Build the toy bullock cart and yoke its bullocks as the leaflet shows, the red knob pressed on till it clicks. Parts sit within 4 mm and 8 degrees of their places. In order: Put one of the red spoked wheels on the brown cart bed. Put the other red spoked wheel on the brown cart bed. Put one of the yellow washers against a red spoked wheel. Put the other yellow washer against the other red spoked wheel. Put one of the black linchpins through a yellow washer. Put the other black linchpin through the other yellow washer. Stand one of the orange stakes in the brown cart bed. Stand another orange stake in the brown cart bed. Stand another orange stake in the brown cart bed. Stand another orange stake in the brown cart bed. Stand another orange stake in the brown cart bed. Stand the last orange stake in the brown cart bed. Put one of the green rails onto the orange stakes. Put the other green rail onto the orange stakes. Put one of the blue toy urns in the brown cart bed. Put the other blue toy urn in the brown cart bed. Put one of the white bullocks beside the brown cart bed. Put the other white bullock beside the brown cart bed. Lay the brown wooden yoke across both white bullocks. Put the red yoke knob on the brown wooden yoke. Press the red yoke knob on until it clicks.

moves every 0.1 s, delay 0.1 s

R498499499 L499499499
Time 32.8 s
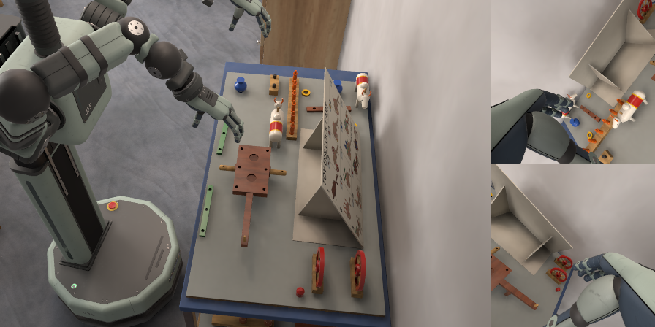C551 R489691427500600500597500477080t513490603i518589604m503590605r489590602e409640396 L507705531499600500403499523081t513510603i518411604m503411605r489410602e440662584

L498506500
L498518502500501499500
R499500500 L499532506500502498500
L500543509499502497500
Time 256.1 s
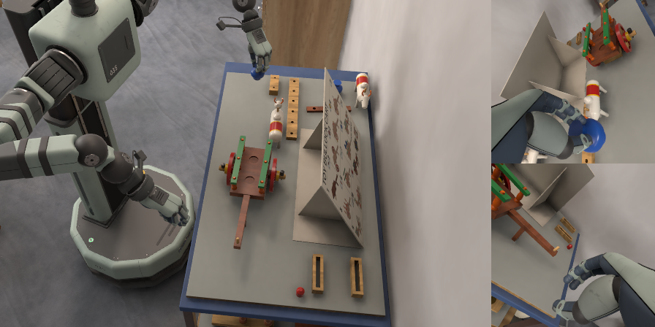C551 R462746403508600497594492467024t513521605i520557605m506558605r492534555e369689400 L514743532501600500449500586014t513476605i520452605m505447605r492465551e468641583

L497499444499508499500
L496500444499508499500
L497500444499508499500
L497499444499508498500
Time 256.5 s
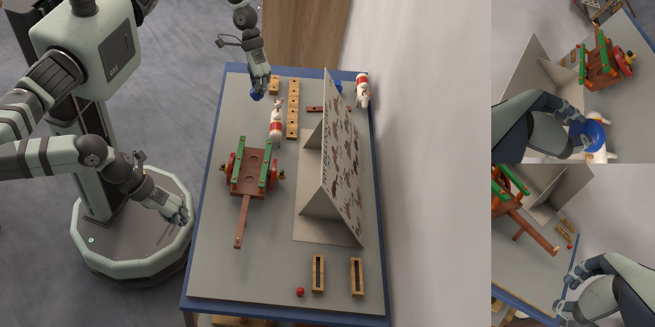C551 R462746403508600497594491467024t513521605i520557605m506558605r492534555e369689400 L513743508502600500459501591014t513476605i520452605m505447605r492465551e473642567

L497499445499508498500t500494499r500500499
L497500445498508498500
L497503446498507499500
L497509449499507499500
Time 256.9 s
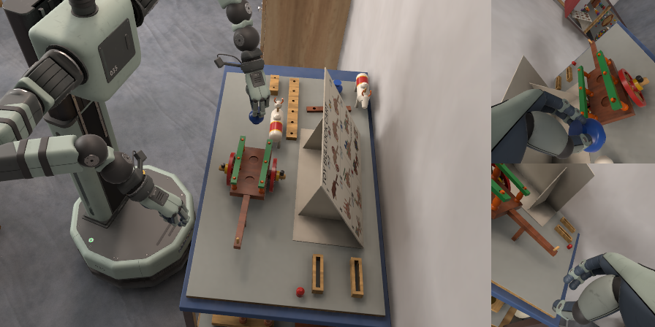C551 R462746403508600497594491467024t513521605i520557605m506558605r492534555e369689400 L512744485504600498470503595014t513476605i520452605m505447605r492465550e475647551

L497520455499507499500
L498529464499505499500t500494498
L499530478499503499500
L499524490
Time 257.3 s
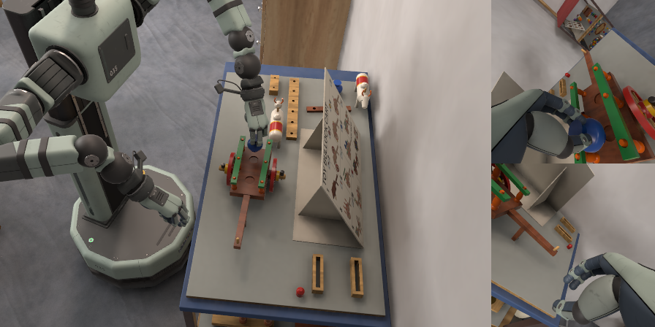C551 R462746403508600497594492467024t513521605i520557605m506558605r492534555e369689400 L511754469505600497477504597014t513475604i520452605m506447605r492465550e479657539

L499513498m500504499
L499504501
hold
hold
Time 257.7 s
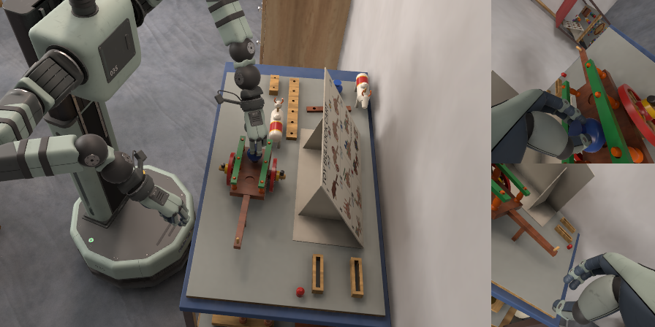C551 R462746403508600497594491467024t513521605i520557605m506558605r492534555e369689400 L510758468505600497477504597013t513475604i520452605m506447605r492465550e480660537

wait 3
L500499502
hold
hold
L499499502
hold
L499500502500500499500
L498501501500500498500
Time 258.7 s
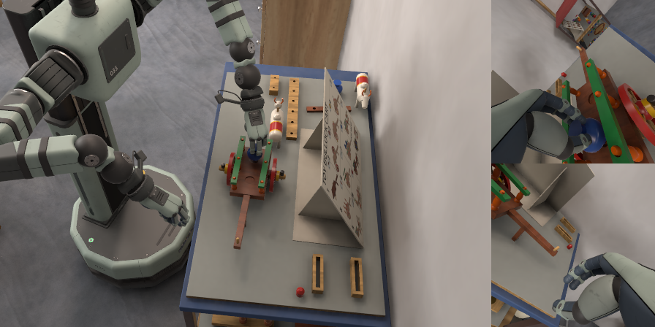C551 R462746403508600497594491467024t513521605i520557605m506558605r492534555e369689400 L511758468505600497477505597013t513475604i520452605m506447605r492465550e480660537

L498502501500501497500
L498503501500500497500
L498503502501500497500
L498503501
